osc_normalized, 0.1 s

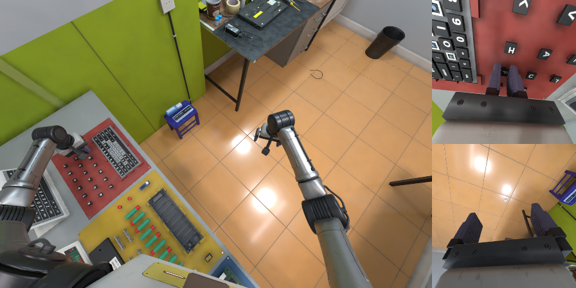R 565 -139 58, 0 0 -100, 0 100 0, 94. L 301 691 22, 0 0 -100, -86 52 0, 15. Camera 214 14 772, 35 9 -93, 26 -97 0

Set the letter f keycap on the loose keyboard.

[0.000, 0.000, 0.000, 0.000, 0.000, 0.000, -1.00, -0.001, -0.008, 0.029, 0.000, 0.000, 0.000, 0.80]
